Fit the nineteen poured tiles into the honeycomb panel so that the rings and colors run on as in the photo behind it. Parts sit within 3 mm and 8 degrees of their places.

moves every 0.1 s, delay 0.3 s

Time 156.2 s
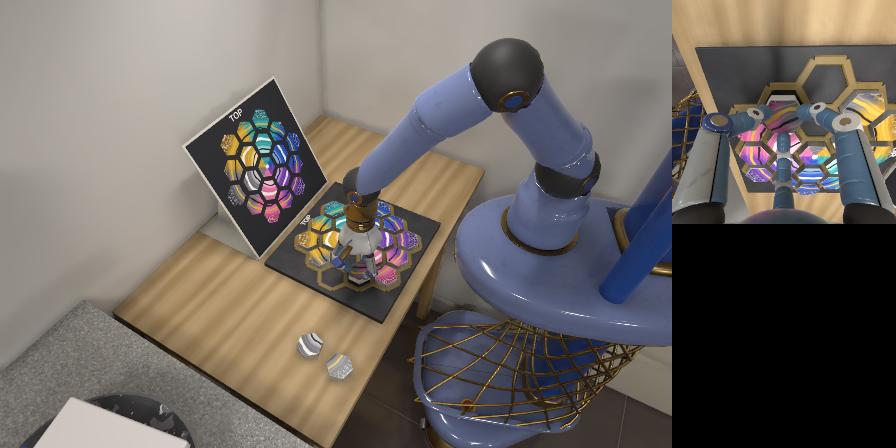C547 R512712412501600502452499588034t500476646i522513647m477513647e557584394

R500504500t500507497i490494495m511494495
Rt500500499i498499498m503499498
Rt500495500i504502499m497502499
R500499500t500494501i504503500m496503500
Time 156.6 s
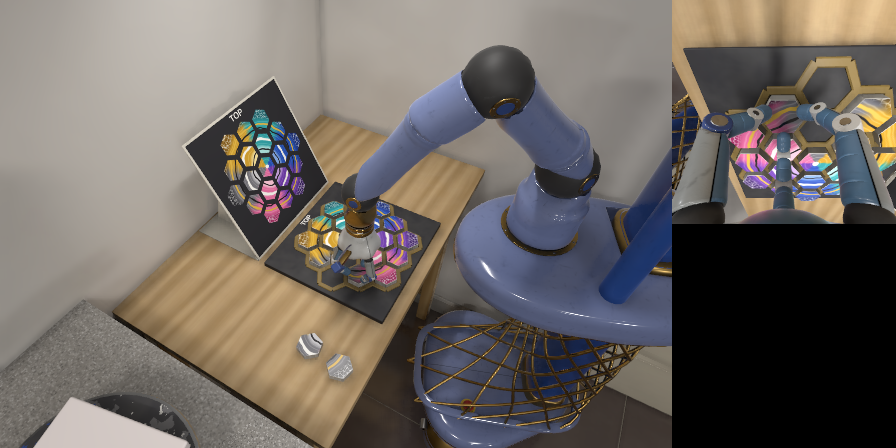C547 R512714412500600502452499588034t500476646i522513647m477512647e556585394

R500495500t500494501i505503501
R500491500i503502501
R500488497499499500500t500499500i501500500
R499486492
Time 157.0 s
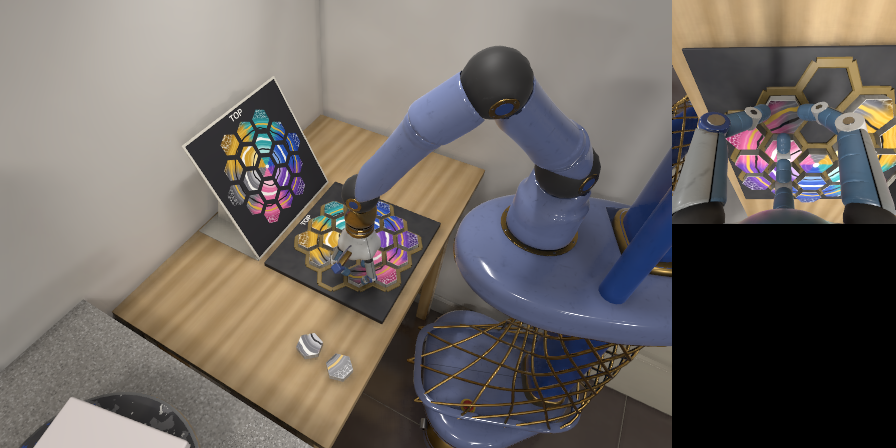C547 R512714412500600502452499588041t500471646i525514646m475514646e556585395

R496487481499497500500t500501500
R494489470500496500500t500498500i502501500m498501500
R491493456500494500500t500498500
R490497445500492500500
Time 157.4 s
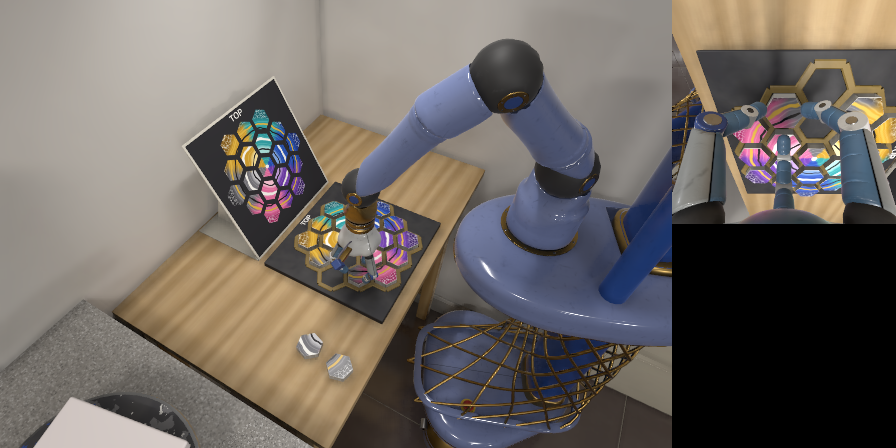C547 R511708408500600500450500587045t500469647i526515646m474515647e560582394

R488500437500490500500
R487500434500490500500
R488500437499491500500e503517471
R490502444499492500500
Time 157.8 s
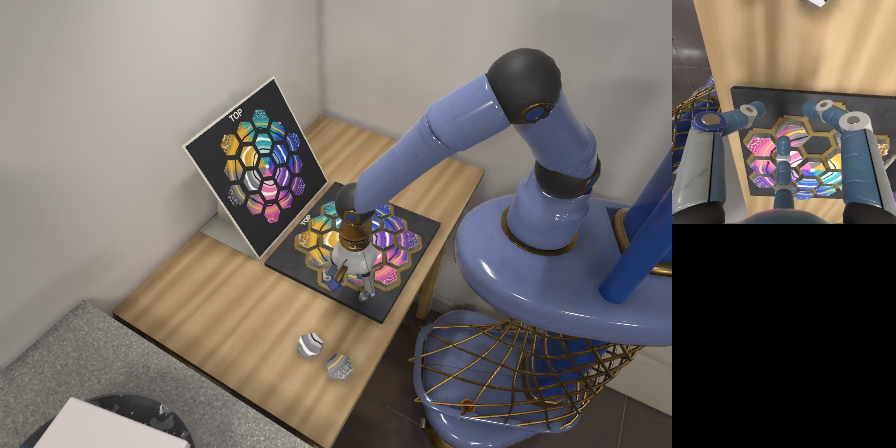C547 R507707387500600501441499581049t500467647i528516646m472516647e563585384

R492509456499493501500
R494515468499495501500
R496514480
R497509490499499500500
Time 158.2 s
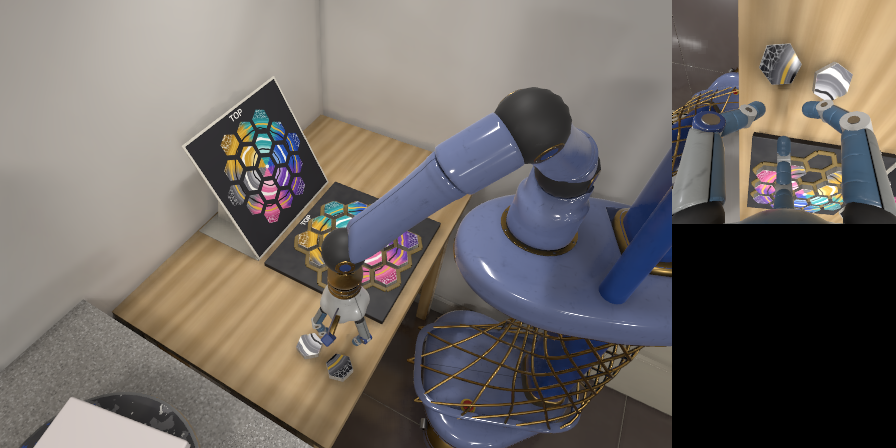C547 R502708364500600501432499573049t500467647i528516646m472516647e563592373

R499504496
hold
hold
hold
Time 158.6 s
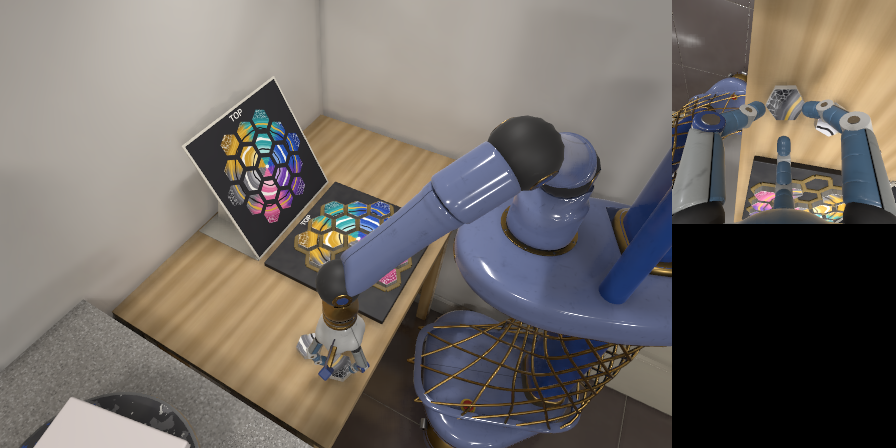C547 R501712358500600500430500571049t500467647i528516646m472516647e561597370

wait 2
R498505500
R497511500
R497513500
R499510500
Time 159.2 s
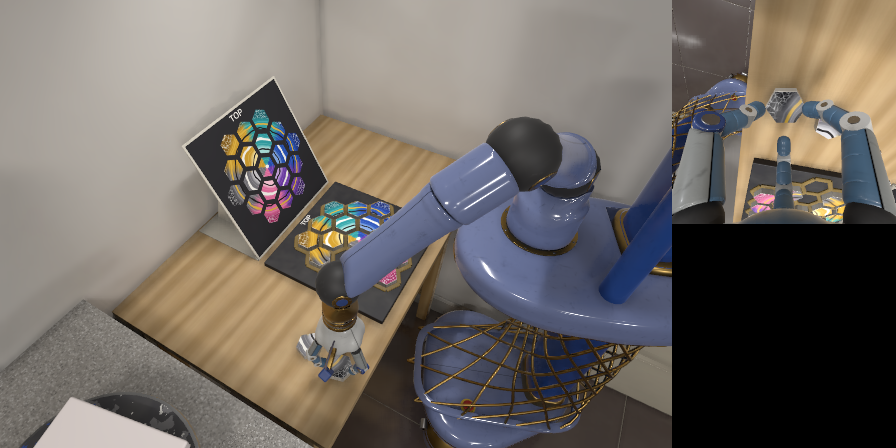C547 R501713358500600500430500571049t500467647i528516646m472516647e561597370

R500507500
R500504500t500503500i498499500m503499500
Rt500509500i493496500m508496500
R500501500t500512500i490494500m511494500
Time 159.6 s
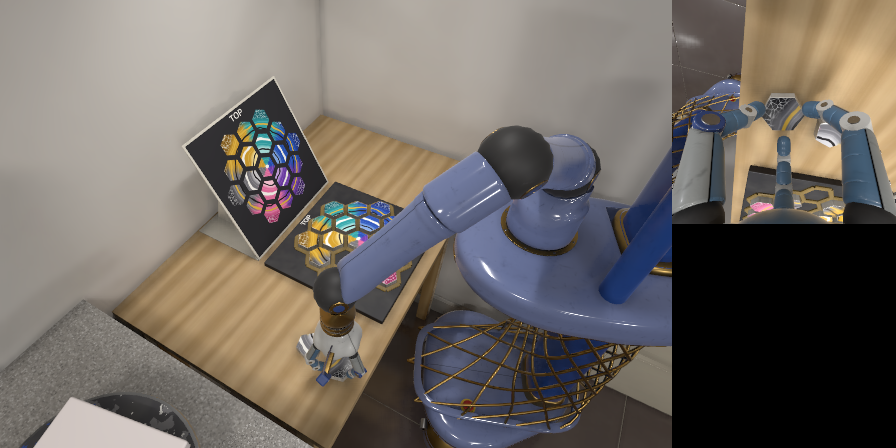C547 R500718358500600500430500571049t500467647i528516646m472516647e559600369

Rt500512500i490494500m510494500
R500501500t500505498i494497498m507496497
Rt500507496i490495495m511494495
Rt500508496i489494495m511493495
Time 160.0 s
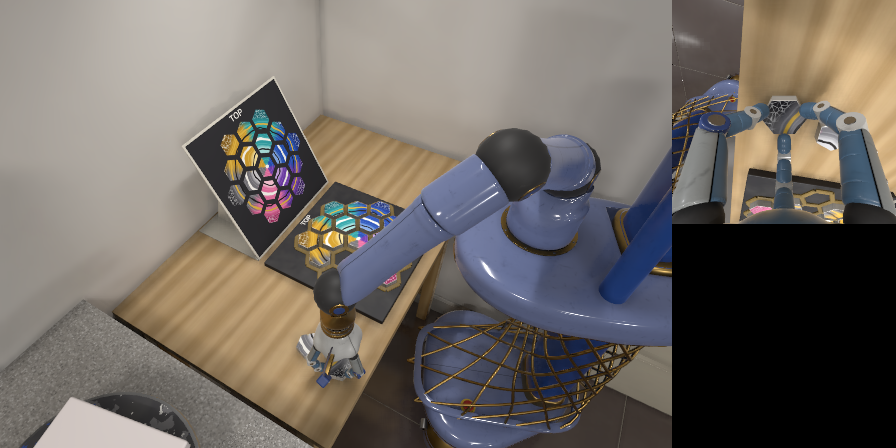C547 R500718358500600500430500571036t500476647i524513647m477514648e559600369

R500500500i488493495m513493495
R500498500500500500500t500510496i487493494m514492494
R500494500t500511496i485492494m515492494
R501489500t500512495i484492493m516491492
R500484503500502500500
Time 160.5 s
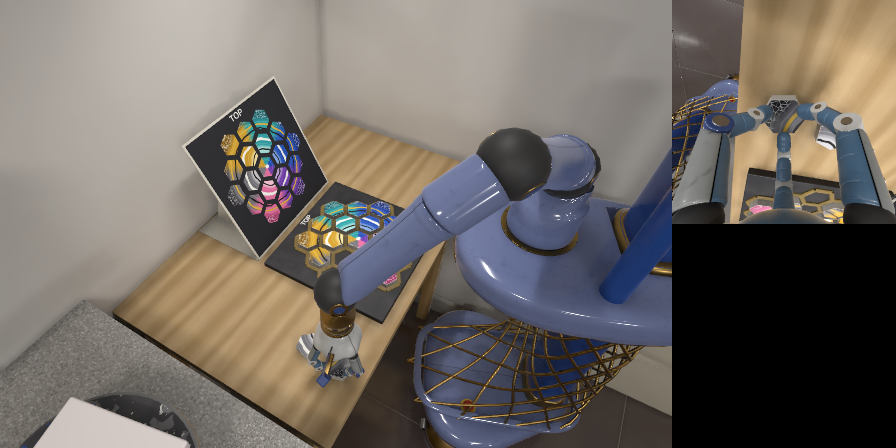C547 R500718358500600500430500571034t500476647i523512647m478513647e559600369

R500480508500506500500
R499479519500513500500
R498480531500521500500
R496483545500531500500
